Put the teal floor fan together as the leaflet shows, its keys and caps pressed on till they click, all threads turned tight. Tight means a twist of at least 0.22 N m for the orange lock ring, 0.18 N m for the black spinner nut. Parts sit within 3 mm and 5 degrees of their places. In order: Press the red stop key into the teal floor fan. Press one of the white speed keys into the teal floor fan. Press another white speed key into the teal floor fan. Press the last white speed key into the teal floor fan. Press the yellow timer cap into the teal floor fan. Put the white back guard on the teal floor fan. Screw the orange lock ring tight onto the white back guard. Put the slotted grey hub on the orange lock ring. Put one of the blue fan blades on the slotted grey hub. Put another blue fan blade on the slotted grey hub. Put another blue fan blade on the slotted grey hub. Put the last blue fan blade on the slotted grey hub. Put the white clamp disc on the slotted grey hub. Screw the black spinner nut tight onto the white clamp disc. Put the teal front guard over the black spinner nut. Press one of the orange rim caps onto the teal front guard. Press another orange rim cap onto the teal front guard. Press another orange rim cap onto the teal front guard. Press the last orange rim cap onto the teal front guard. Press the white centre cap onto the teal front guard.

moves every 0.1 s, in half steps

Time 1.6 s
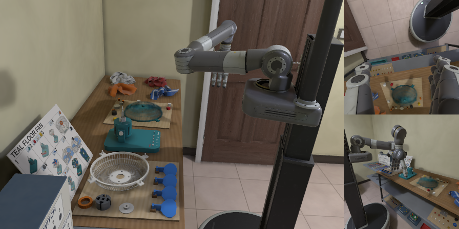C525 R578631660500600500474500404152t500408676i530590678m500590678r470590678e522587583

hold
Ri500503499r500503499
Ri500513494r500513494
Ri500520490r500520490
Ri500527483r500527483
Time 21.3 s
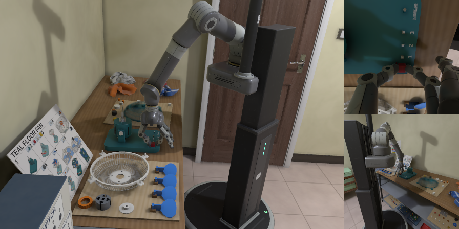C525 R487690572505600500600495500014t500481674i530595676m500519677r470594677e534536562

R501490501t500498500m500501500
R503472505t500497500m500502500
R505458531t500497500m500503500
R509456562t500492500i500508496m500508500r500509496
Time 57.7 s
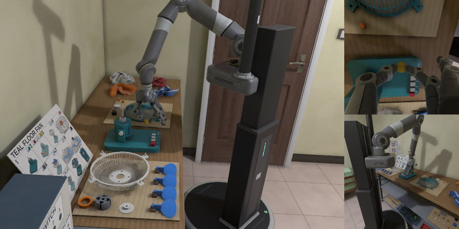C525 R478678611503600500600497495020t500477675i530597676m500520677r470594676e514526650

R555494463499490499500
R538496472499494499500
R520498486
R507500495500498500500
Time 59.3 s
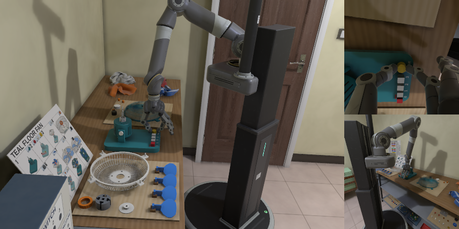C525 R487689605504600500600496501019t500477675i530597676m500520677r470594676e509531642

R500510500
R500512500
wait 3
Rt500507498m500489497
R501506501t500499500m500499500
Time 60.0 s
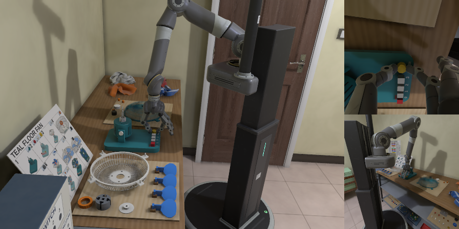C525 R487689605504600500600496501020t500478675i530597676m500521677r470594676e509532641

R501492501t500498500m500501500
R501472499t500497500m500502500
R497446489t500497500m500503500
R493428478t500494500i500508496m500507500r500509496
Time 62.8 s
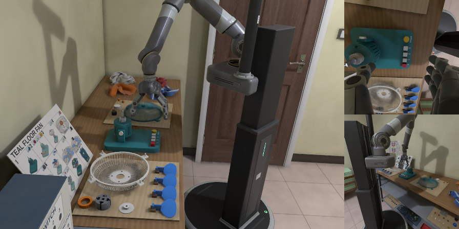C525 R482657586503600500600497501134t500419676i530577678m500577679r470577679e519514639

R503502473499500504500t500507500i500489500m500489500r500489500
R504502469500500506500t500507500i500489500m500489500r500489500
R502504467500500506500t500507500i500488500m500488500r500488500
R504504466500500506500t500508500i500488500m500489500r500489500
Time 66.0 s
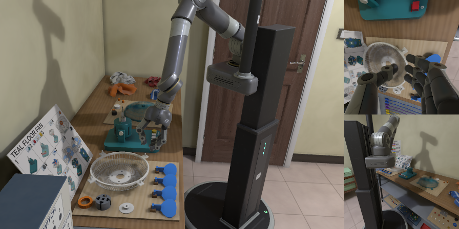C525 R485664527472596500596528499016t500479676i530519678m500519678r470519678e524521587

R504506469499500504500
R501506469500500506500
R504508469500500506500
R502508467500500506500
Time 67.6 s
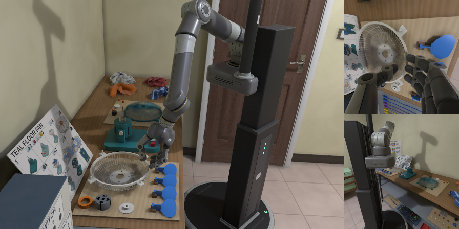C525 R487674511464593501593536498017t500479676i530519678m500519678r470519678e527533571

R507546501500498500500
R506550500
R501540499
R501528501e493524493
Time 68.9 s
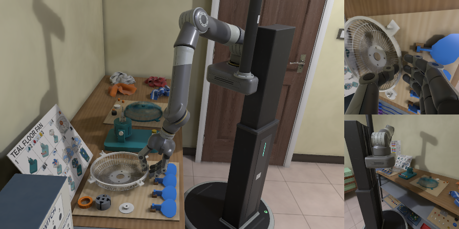C525 R487687511464593500593536499008t500482676i530513678m500513678r470513678e526542567

Rt500504501i500495500m500494500r500494500
Rt500505500i500495500m500494500r500494500
Rt500504498i500498499m500497498r500498499
Rt500513494i500495497m500492496r500495497
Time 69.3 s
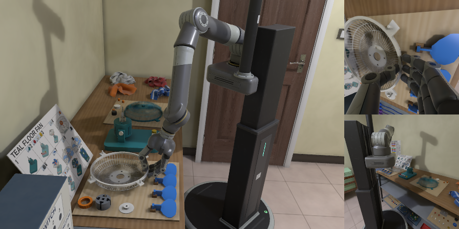C525 R487687511464593500593536499003t500485676i530509678m500511679r470508678e526542567

Rt500521489i500491495m500487494r500491495
Rt500523488i500490496m500486494r500489495
Ri500490496m500485494
hold
hold
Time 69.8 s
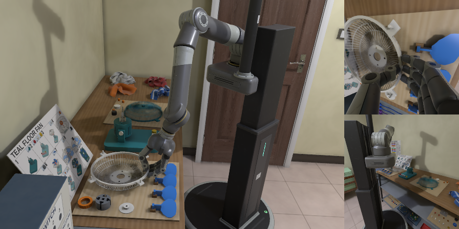C525 R487687511465594500594535499000t500487675i530507677m500510678r470507677e526542567

R500486500
R500472503
R499450504499504501500
R495430506499510501500
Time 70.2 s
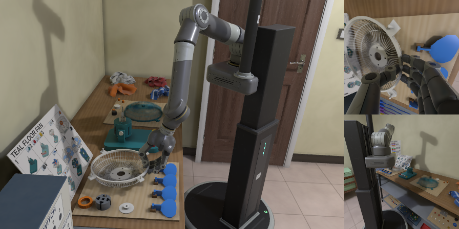C525 R487681511464593500593536498000t500487675i530507677m500510678r470507677e526537569

R489408512501524501500
R481394521501540501500
R476388527500548500500
R473388530501554499500
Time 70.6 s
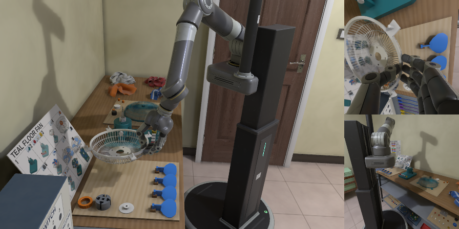C525 R484659516465593509589536473000t500487675i530507677m500510678r470506677e529524576

R471390533501556499500
R467392534503558500500
R459400543503560500500
R449414557501564499500
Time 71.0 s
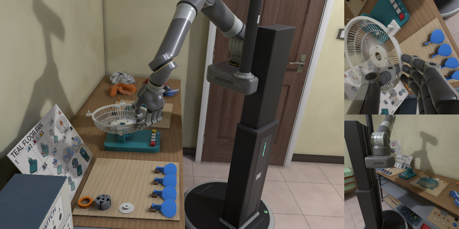C525 R477638523472594521574535442000t500487675i530507677m500510678r470506677e532516582

R436442572501564499500
R428472583503562500500m500485493r500491496
R423498589503558500500
R424512588501554501500
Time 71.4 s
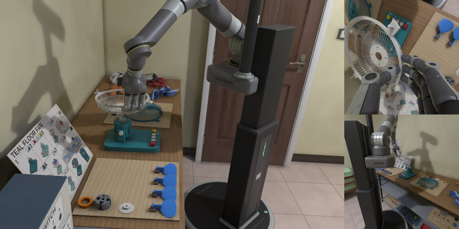C525 R461628542488594533534535413000t500487675i530507677m500510678r470507677e527518587

R432516579501548501500
R446516564503540500500
R462514546501530501500
R475510531501520501500
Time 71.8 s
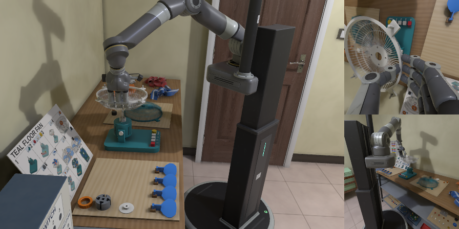C525 R449632557499594535506535407000t500487675i530507677m500510678r470506677e519526590

R488502516
hold
hold
hold
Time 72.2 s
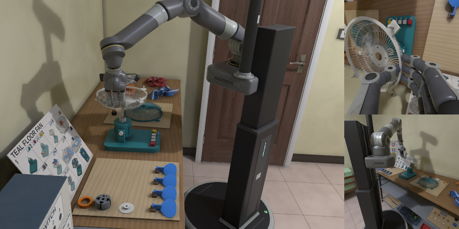C525 R447632558500593536502536407000t500487675i530507677m500510678r470506677e518527590

R500516500504500501500
R501534499508500500500
R503540497
R500540497506500500500
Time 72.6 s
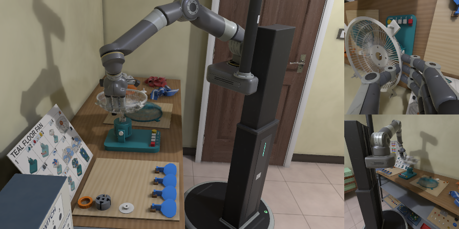C525 R448638558500592539502539408000t500487675i530507677m500510678r470506677e517532588

R501548501
R501554501
R500546500
R500534500
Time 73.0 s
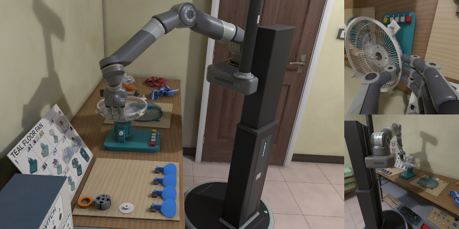C525 R448648558501591540502540409000t500487675i530507677m500510678r470507677e515539585

R500516500m500484493r500492497e495510509
Re498502509
hold
hold
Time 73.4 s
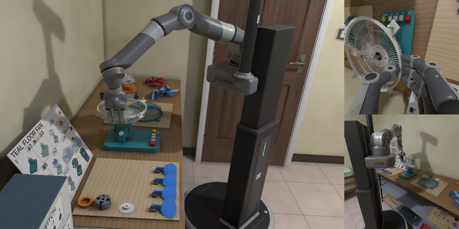C525 R447651558500592540502540408000t500487675i530507677m500510678r470507677e514540586

hold
hold
R501504499
R503508497
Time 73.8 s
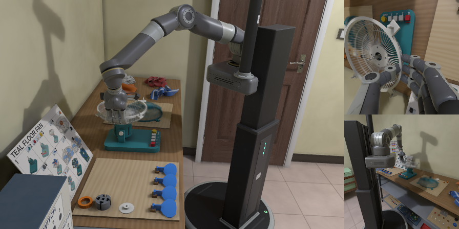C525 R448652558500592540502540408000t500487675i530507677m500510678r470507677e514541586

R501508499
R500506500
R501508501
R501508501
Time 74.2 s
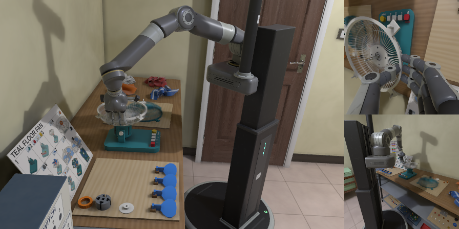C525 R448654558500592540502540408000t500487675i530507677m500510678r470507677e513542586

R501508501
R500508500
R500508500
R500508500
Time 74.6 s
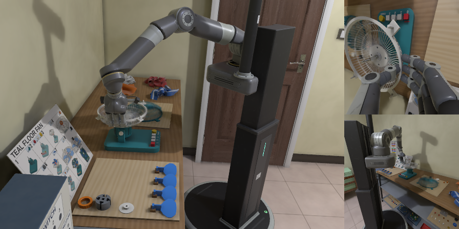C525 R448656558501592540502540408000t500487675i530507677m500510678r470507677e513543585

R500508500
R500508500
R500508500
R503508500
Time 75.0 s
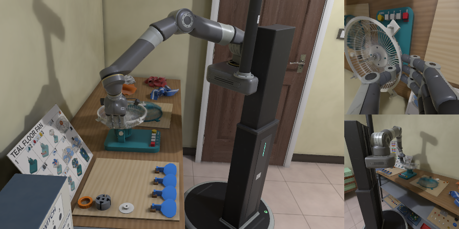C525 R448658558500592540502540408000t500487675i530507677m500510678r470507677e513545585

hold
R500502500
R500500500
hold
Rt500516492i500493497m500487494r500494498
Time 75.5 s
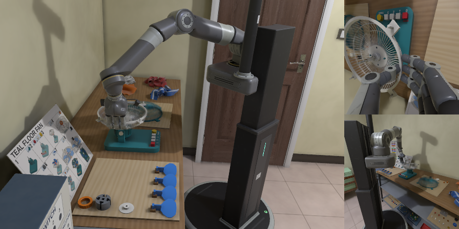C525 R448659558500592540502540408000t500487675i530507677m500510678r470507677e513545585

Rt500506498i500497499m500496498r500498499
R501498501t500499500i500501500m500501500r500501500
R501496501t500498500i500502500m500502500r500502500
Rt500497500i500503500m500503500r500503500
Rt500497500i500504500m500504500r500504500
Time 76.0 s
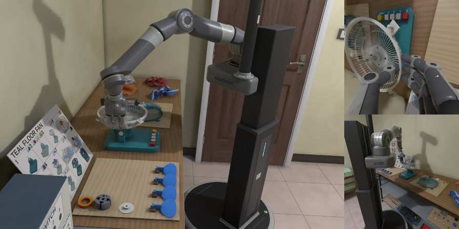C525 R448658558500591540502540409005t500484676i530509677m500512678r470509677e513545585

R500496500t500487500i500514501m500513500r500515501
R500482500t500480500i500518501m500517500r500522501
R503462503497502500500t500474500i500524501m500522500r500528501
R516444512494514500500t500472500i500527501m500525500r500521501
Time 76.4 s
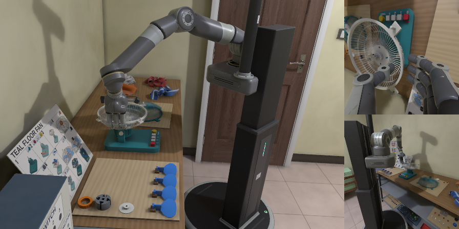C525 R448654558500592540502540408040t500466676i530527678m500529678r470530678e513541586

R534434525492528500500t500478500i500524501m500523500r500523500
R560434540485550502500i500518500m500516500
R581440556479568505500
R591446563478574507500
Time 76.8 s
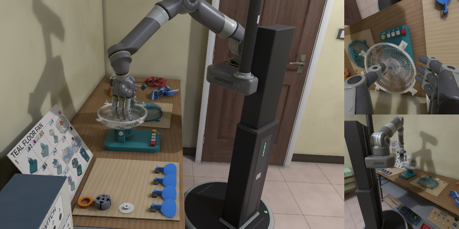C525 R460640566509596527468529410083t500446676i530552679m500552679r470552679e519520600

R594452563479576508500
R593456558482576511500
R591456557485574514500
R587460553487568515500
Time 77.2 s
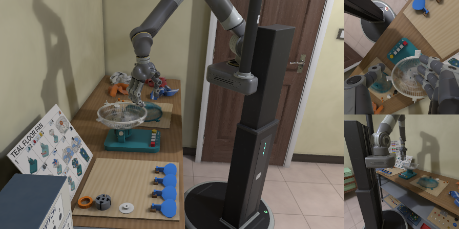C525 R480630579508599508421511440085t500445676i530553678m500553679r470553678e536497616

R576466547490558515500
R559474536493546510500
R541482526496532504500
R522490514499518501500
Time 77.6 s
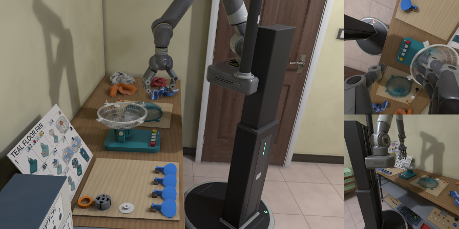C525 R494624587500600500404500471085t500445676i530553678m500553679r470553678e555485621

hold
hold
hold
R500500500500500500500
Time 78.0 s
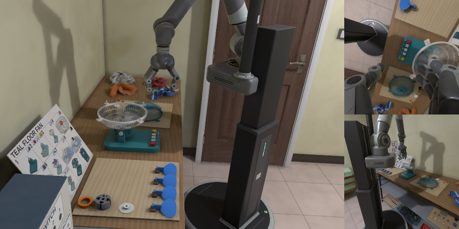C525 R495624587500600500403500474085t500445676i530553678m500553679r470553678e556485621

B499500496
B497500488
B494500476
B491500465
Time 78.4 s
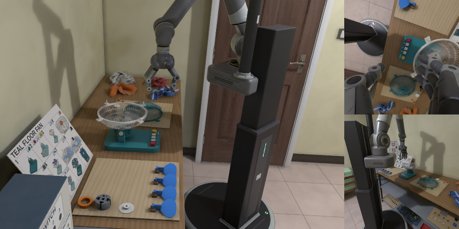C525 R494624590500600500403500478085t500445676i530553678m500553679r470553678e557485622

R500500503 B488500455
B486501446
B484501437
B483501432
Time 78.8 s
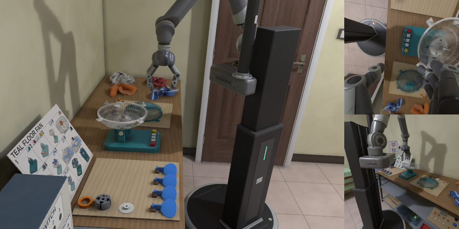C525 R496624605500600500400500494085t500445676i530553678m500553679r470553678e562485626

B481501428
B480501424
R502500501 B480502422
B480502422
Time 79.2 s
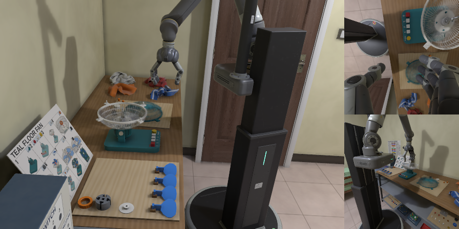C525 R501624623500600500401500517085t500445676i530553678m500553679r470553678e571485629

B481502426
B482501430
B483501435
B484501441
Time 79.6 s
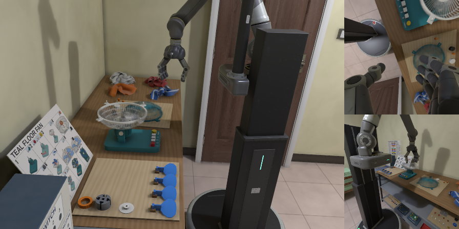C525 R509624638500600500407500536085t500445676i530553678m500553679r470553678e579485630

B486501449
R498498498 B489501459
B492501470
B495500481
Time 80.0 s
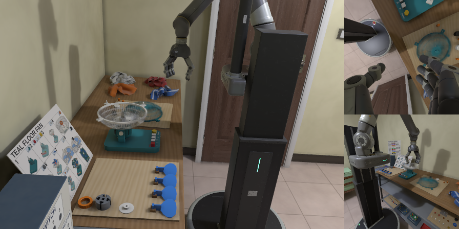C525 R517624648500600500413500550085t500445676i530553678m500553679r470553678e585485629

B498500491
R500500498 B495500498
B484500500
R500500496 B472500501
